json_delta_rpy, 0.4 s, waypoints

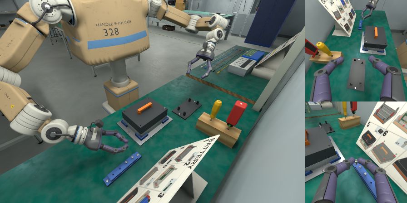R 443 -275 108, 49 71 -50, 82 -57 0, 6, tips 0 -11 146, 0 11 147. L 440 200 243, 13 -76 -64, -98 -17 0, 62, tips 0 40 146, 0 -39 146. Base. Camera 738 -422 578, -55 55 -63, 70 71 2

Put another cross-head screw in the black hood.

{"right": {"position": {"x": -33.4, "y": 85.5, "z": 27.9}, "rotation": {"roll": 0.2, "pitch": -0.3, "yaw": -0.4}, "grip": 0.00, "thumb": {"thumb_x": 0.0, "thumb_y": 2.1, "thumb_z": -1.0}, "index": {"index_x": 0.0, "index_y": -2.6, "index_z": -0.9}}, "left": {"position": {"x": 0.3, "y": 0.4, "z": -0.1}, "grip": 0.50, "thumb": {"thumb_x": 0.0, "thumb_y": 0.3, "thumb_z": -0.1}, "index": {"index_x": 0.0, "index_y": -0.2, "index_z": 0.0}}, "base": {"forward": 0.0, "left": 0.0, "turn_left": 0.1}}
